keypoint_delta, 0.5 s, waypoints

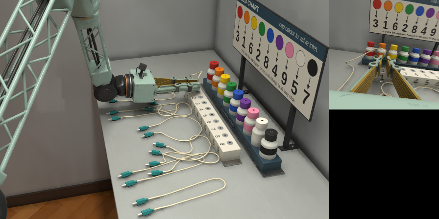R 104 702 1277, 97 12 23, 24 0 -97, 14. Base. Camera 1630, 0 54 84, 100 1 0

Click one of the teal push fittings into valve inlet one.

R501510500503501486496501514 B500500500
